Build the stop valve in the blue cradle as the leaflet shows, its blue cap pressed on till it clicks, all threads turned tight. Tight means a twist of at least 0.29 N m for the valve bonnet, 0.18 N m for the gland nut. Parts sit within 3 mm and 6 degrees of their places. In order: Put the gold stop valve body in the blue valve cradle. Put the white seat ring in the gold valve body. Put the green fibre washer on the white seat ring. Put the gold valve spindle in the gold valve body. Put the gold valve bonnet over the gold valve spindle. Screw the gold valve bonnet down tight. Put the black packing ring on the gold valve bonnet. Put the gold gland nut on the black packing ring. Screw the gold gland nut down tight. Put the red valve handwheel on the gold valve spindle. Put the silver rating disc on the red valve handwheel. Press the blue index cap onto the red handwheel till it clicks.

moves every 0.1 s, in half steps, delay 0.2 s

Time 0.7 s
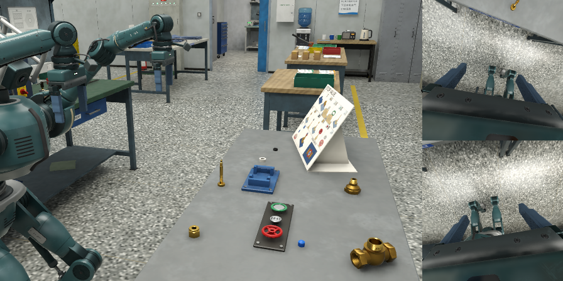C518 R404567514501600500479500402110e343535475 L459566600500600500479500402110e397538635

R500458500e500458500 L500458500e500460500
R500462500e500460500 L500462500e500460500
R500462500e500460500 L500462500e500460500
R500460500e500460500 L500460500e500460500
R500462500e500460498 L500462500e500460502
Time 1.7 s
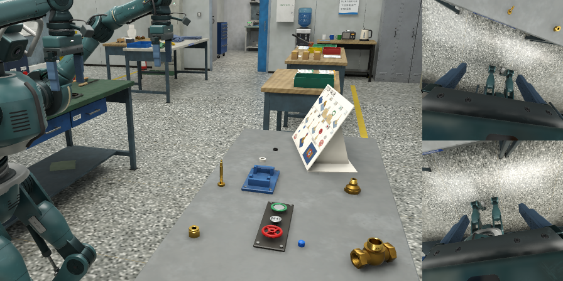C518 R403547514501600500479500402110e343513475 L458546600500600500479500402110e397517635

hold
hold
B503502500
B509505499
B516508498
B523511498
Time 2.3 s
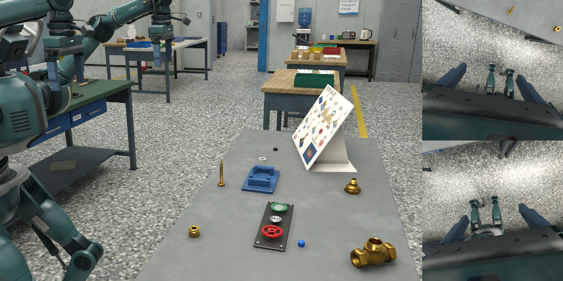C518 R404547514501600500479500402110e344513475 L459546601500600500479500402110e397517636

B529515498
B535519497
B540522496
B546524496
B550526496
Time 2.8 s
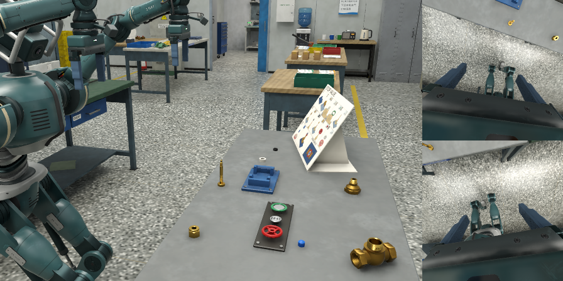C518 R420547518501600500478500402110e357513479 L476546604500600500478500402110e412517639

B554528496
B557530495
B560531495
B562532495
B563532494
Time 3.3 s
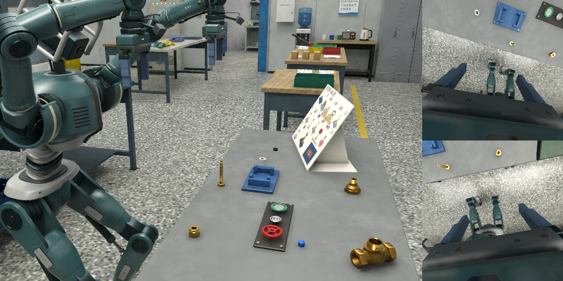C518 R447547524501600500477500403110e386513487 L504546609500600500477500403110e443517645

B563533494
B563533495
L500500500 B562532495
B560531495
B557530495
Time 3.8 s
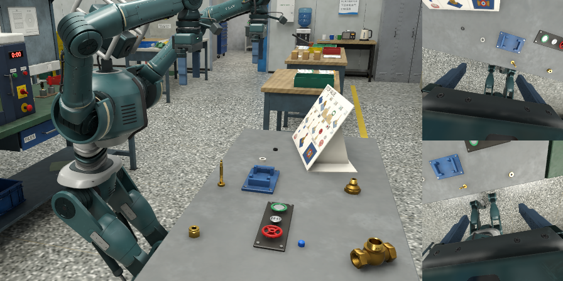C518 R487547532501600500475500403110e422513495 L546546616500600500474500403110e482517653

B554528495
B550526495
B546524496
B541522497
B535518497
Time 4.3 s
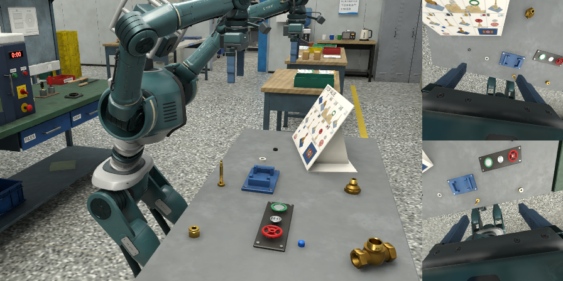C518 R519547537500600500473500404110e453513502 L580547620500600500472500404110e517517658

B529515497
B523512498
B516509499
B509505499
hold
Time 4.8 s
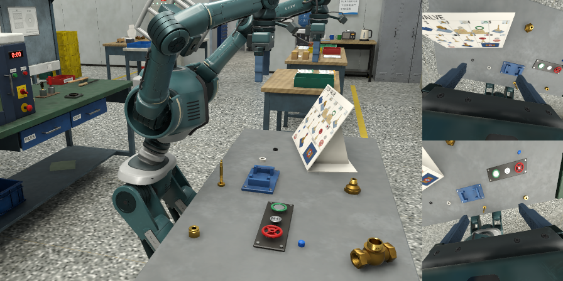C518 R537547540500600500472500404110e473513506 L598547622500600500472500404110e538517661

hold
hold
hold
hold
hold
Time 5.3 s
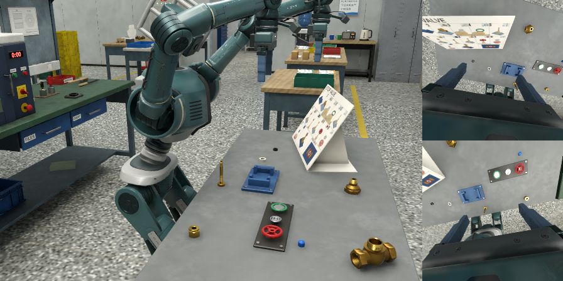C518 R538547540501600500472500404110e475513506 L599546622500600500471500404110e540517662

R512516486 L490520503
R525534467498504498500 L479544505e499504554
R539552451497508494500 L467568508e505518577
R549562440497512492460 L458582508e511530584
R554568433497514490460 L454588510e506530575
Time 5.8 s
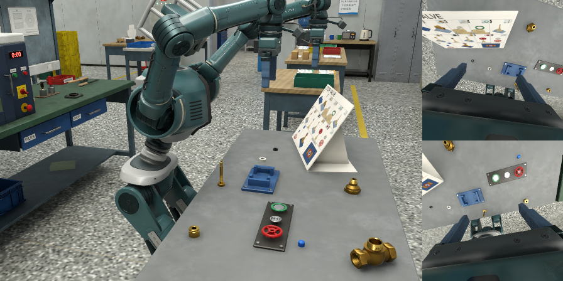C518 R542552536502600499470500405110e476515505 L596553623500600500471500404110e540517667

R554568431495514489460e519542462 L454592510500500502460e501526563
R552568432495514489460 L452592510500500502460e506534557
R554568433495514489466e521544469 L452592510500500502460e507538551
R554568433493514489500e522546471 L452590510500500500460
R554568433493514489500 L452590510502500500460
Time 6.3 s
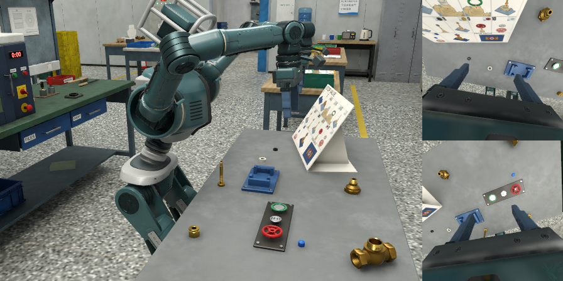C518 R555569519510599496459500409082e480524496 L585575625500600500472500404100e542525687

R552568432493514489500e523542481 L452590510502502502467e511544536
R552568432493514489500e527548481 L454592510
R554568433493514491500 L456592510500500500500
R554568433493514491500 L454590510e511540524
R554568433493514489500 L452590512e515550522
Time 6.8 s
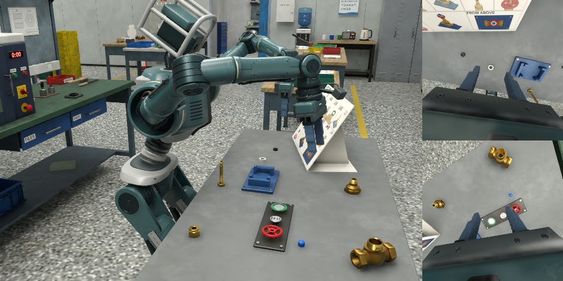C518 R571589499519598488446500416057e487537490 L571602628500600500471500404051e544535697

R553566435493514489500e533542498 L454590510e514546516
R552566432493514491500e536552499 L456590510e516552512
R552568432491514491500 L456588508e517552510
R553568435491512491500 L463580507e517554506
R551566436491512491500 L473566508e514548504
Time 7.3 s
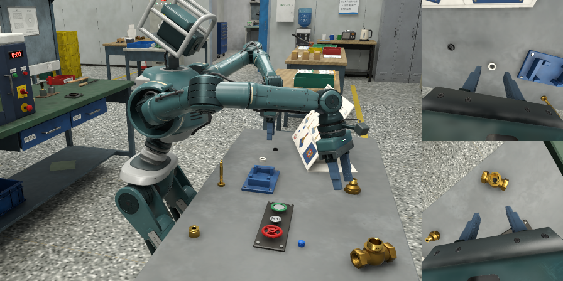C518 R583606482524595481436500423057e496548489 L560624631500600500471500404049e547548702

R546562446493512491500 L483548504
R536556457495510493500 L494532501
R524542473497506495500 L498516500
R512528489
R504514499
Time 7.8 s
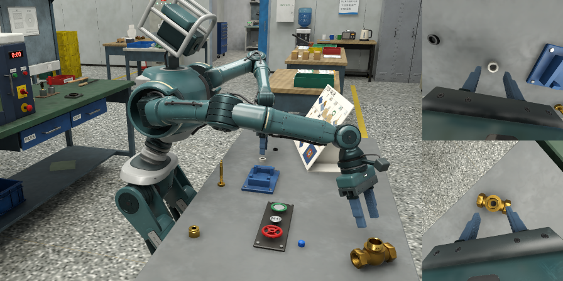C518 R596625465527592471427500431057e508561494 L553641632500600500471500404049e551558702

hold
hold
hold
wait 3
R503514496
R507528491
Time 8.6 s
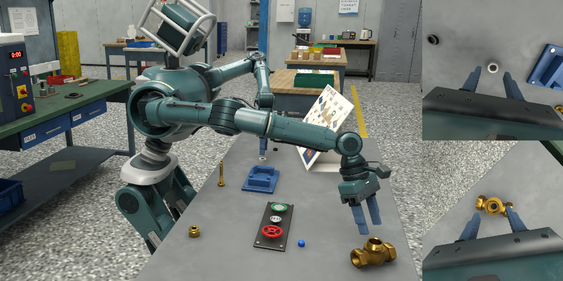C518 R597628465528591471427500432057e510564495 L553641632500600500471500404049e551558702

R510536489
R509534491
R507524493
R505516495
hold
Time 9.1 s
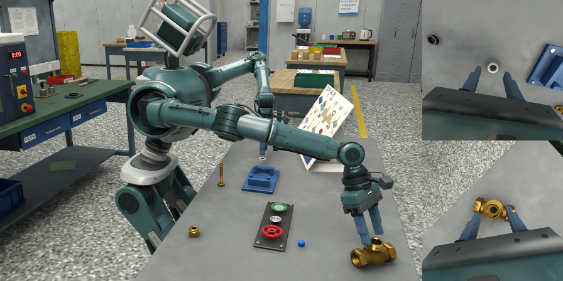C518 R598633463528592471427500432057e512570498 L553641632500600500471500404049e551558702

hold
R500500500498500500465
hold
hold
hold
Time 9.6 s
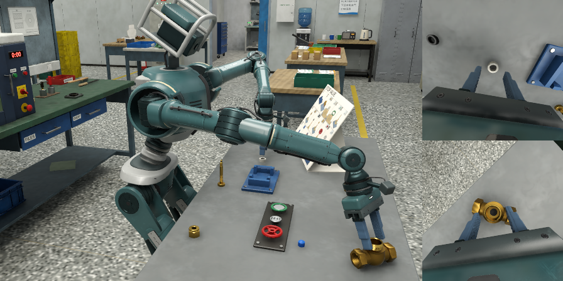C518 R599636462528591470427500432055e513572499 L553641632500600500471500404049e551558702

hold
hold
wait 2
R500482502502498500500
R499464510502496500500
R488452531500492498500
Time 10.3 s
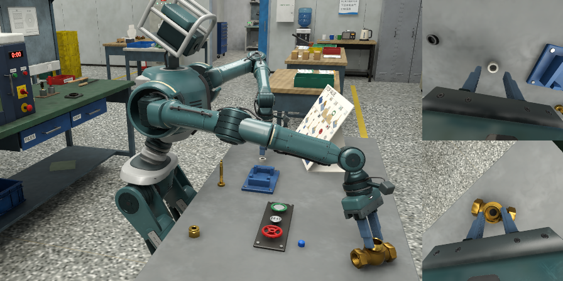C518 R599637462528591470427500432036e513572499 L553641632500600500471500404049e551558702

R474454559498486498500
R463466580500480500500
R459476591500478500500
R457486595500478500500e455474472
R458486597500476500500e463484477
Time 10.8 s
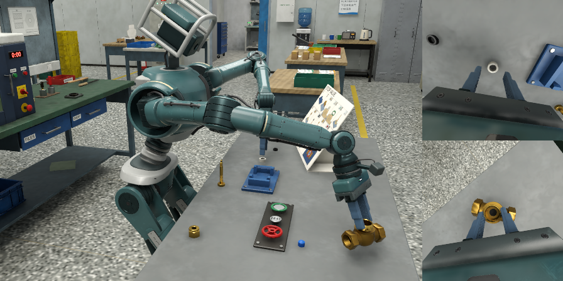C518 R595628471530591473433500426036e505561492 L553641632500600500471500404049e551558702

R458488597502476500500e470484484
R458488597502478498500 L500500502
R456490597500478500500
R456488597500476500500
R458490597500476500500
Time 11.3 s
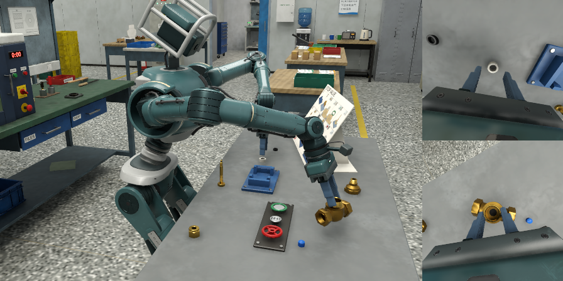C518 R584626496535591480451500413036e495555486 L553641632500600500471500404049e551558702

R458490597500478500500
R458490599500478500500e507480511
R456488597500478500500e510480514
R457488595500478500500e514482516
R457490595502476500500e519484521
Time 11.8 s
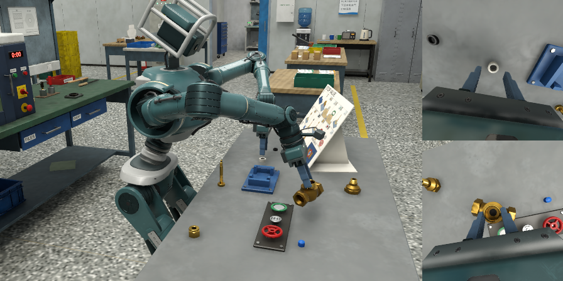C518 R571624525539591488472500404036e495551487 L553641632500600500471500404049e551558702

R456492597502476500500e523484525
R456490597500478498500e528482530
R456490597500478498500e532482535
R457490595500478500500e535482541
R455492595500478500500e538484548
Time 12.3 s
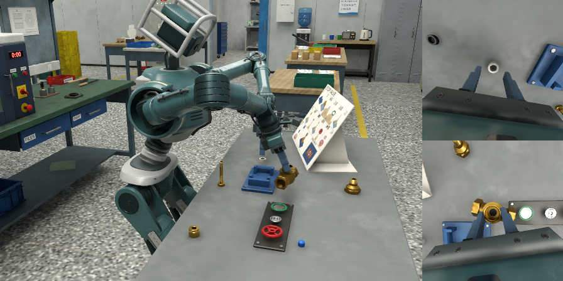C518 R561622549540592496491500400036e501547493 L553641632500600500471500404049e551558702

R457494593500478500500e540486550
R460498581502480500500e535492551
R469504566502484500500e528492544
R480508542e522502531
R491512521e516508518
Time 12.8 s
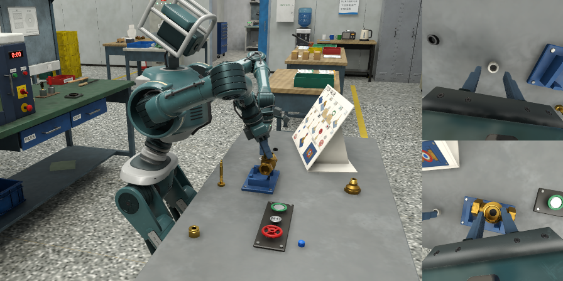C518 R548621577540591505513500401036e511543506 L553641632500600500471500404049e551558702

R495508505e507506507
Re500500502
hold
hold
hold
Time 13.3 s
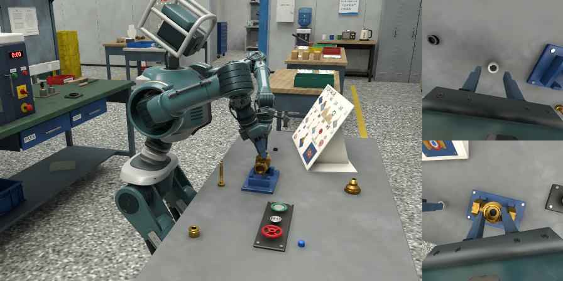C518 R546624583540591507517500401036e515544511 L553641632500600500471500404049e551558702

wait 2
R500500500
R498502502
R496506501
R496508501
R498508500
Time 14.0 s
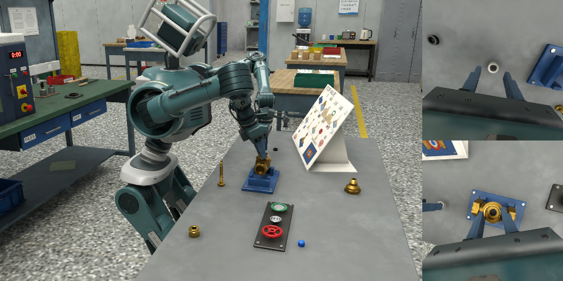C518 R546624583540591507517500401036e515544511 L553641632500600500471500404049e551558702

R500506500
R500508502
R498508502
R498508500
R500508500
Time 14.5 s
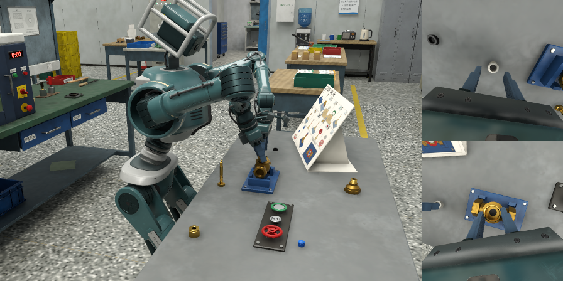C518 R545628583540592507517500401036e516546511 L553641632500600500471500404049e551558702

R500508500
R500506500
R498506500
R498508500
R498508500
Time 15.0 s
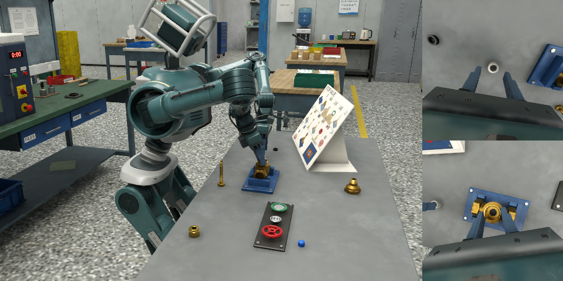C518 R545631583540591507517500401036e517548512 L553641632500600500471500404049e551558702

R500508500
R500506500
hold
R498496500
hold
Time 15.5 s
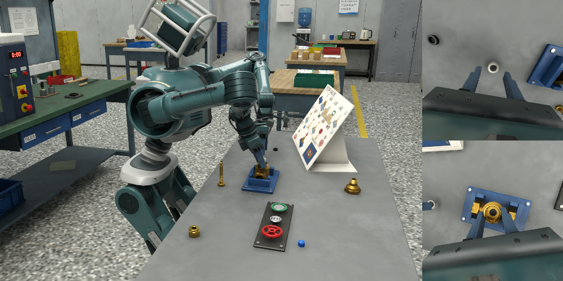C518 R545633583540591507517500401036e518550512 L553641632500600500471500404049e551558702

hold
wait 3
R500500500500500500510
hold
hold
hold
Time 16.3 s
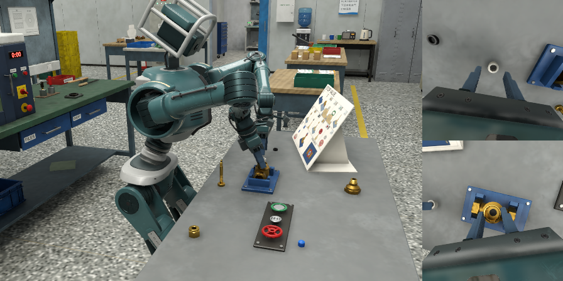C518 R545633583540592507517500401036e518550512 L553641632500600500471500404049e551558702

R500494500 L500504500
R498474498 L498516498
R499458492499504504500 L496526497
R503456476499510508500 L496530499e508524497
R507468452498514512500 L498528500e506532501
